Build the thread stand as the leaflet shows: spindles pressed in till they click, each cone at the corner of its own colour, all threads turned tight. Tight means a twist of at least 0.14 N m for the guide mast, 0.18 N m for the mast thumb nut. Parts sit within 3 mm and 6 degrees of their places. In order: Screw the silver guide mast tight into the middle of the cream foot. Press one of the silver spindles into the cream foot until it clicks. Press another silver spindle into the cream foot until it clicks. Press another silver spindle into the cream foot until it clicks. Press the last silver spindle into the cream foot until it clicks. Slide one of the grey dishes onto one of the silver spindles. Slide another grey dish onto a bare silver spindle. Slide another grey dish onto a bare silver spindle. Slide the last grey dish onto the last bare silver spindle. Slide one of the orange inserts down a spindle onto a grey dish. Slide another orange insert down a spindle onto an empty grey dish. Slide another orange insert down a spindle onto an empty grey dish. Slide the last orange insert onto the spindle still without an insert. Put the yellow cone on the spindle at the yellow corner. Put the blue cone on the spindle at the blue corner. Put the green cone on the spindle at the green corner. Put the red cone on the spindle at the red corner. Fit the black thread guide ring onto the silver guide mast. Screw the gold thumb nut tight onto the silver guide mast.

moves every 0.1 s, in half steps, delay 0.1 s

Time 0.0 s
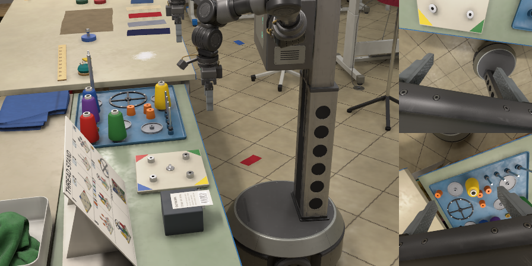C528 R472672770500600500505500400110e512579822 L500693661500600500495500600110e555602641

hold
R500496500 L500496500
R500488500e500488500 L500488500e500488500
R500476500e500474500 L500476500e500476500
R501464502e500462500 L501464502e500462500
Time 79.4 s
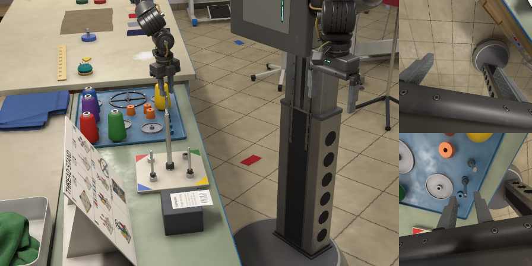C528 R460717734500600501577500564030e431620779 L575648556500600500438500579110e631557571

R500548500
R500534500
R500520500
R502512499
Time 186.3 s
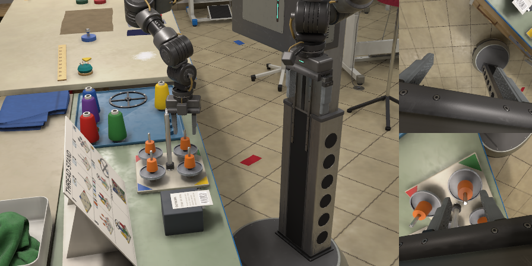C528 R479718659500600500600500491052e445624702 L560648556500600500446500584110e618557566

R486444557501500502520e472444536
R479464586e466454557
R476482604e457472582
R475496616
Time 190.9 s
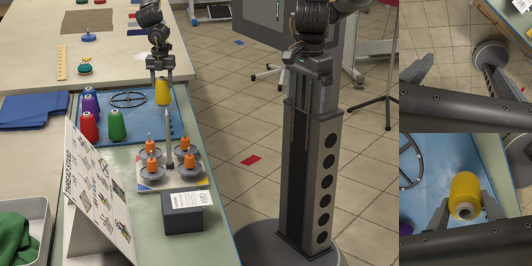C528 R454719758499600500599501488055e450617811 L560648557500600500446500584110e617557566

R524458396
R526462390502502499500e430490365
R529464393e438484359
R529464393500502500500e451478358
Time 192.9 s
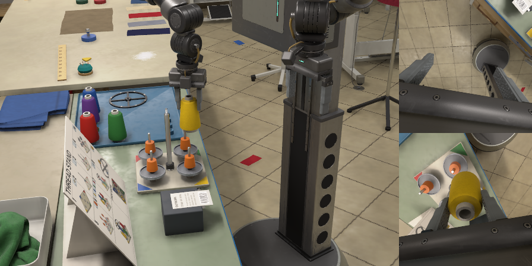C528 R484693647500600501598500482055e450600693 L560648556500600500446500584110e617557566

R495512415e551512447
R492510438
R493508464
hold
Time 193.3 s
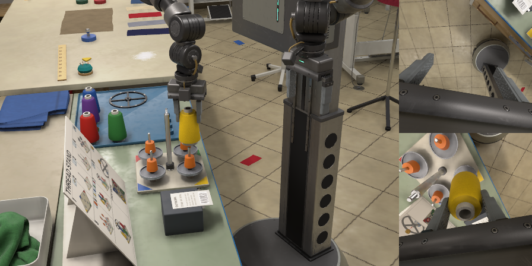C528 R484695630500600500598500482055e460601682 L560648556500600500446500584110e618557567

R497500499
R499500503500502500500
hold
hold
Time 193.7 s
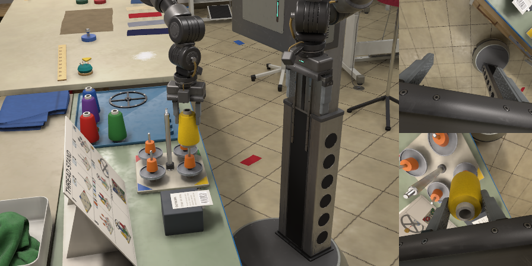C528 R483696629500600500598500481055e461602681 L560648556500600500446500584110e618557566

R500502500
R498508501
R498526501
R500542500
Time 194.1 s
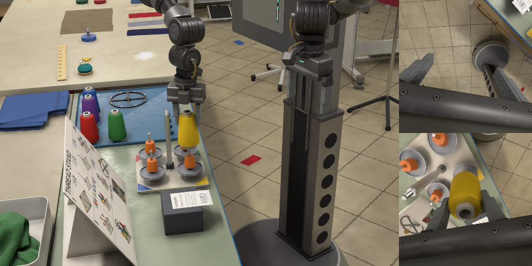C528 R483697629500600500598500481055e461603681 L560648556500600500446500584110e618557566

R500552500
R501556502
R501556502
R500554500
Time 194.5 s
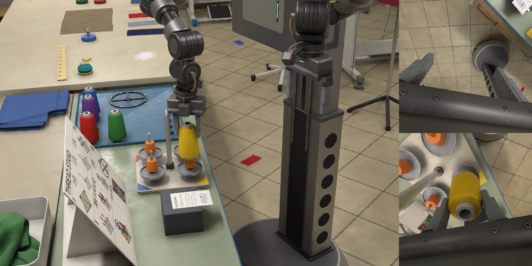C528 R483708629500600500598500481055e462610680 L560648556500600500446500584110e618557566

R500546500
R500534500
R501520502e505510496
R501512502500500500517e505502496
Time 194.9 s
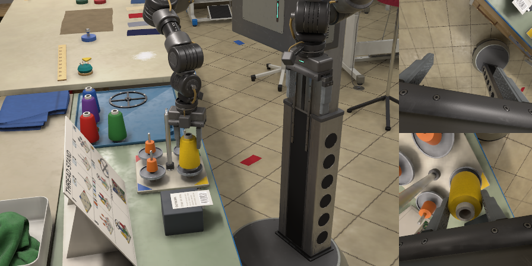C528 R483717629500600500598500481055e464618679 L560648556500600500446500584110e618557566

hold
hold
hold
R500500500
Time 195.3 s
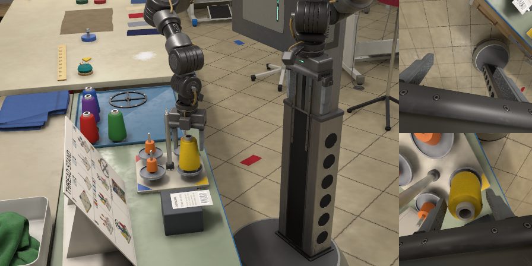C528 R483718629500600500598500481072e464618679 L560648556500600500446500584110e618557566

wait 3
R500470500
R500438500
R492410501500496500500
R483400505500494500500
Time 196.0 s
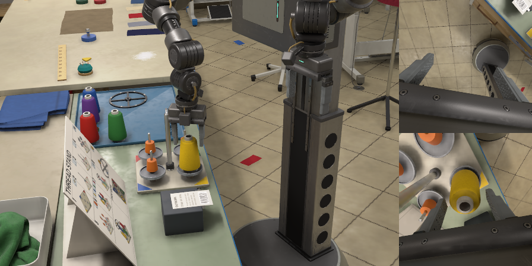C528 R483712629500600500598500481072e463614679 L560648556500600500446500584110e618557566

R459402511500490500500e473422527
R439410520500488500500e467422539
R424428536502486499500
R415444550502486499500
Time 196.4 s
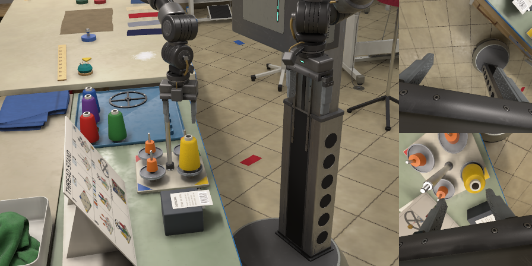C528 R476693631500600500599500488072e457599685 L560648556500600500446500584110e618557566

R416466567500486500500
R417480580500484500500
R423494588500484500500
R427502591500484500500e453486586
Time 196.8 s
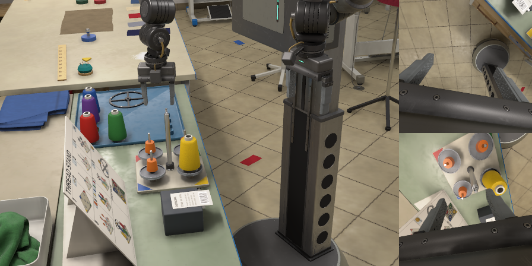C528 R459684644500600500600500498072e446591699 L560648556500600500446500584110e618557566

R431510596502482499500
R433514595502482499500
R433518597500482500500
R435520596500482500500
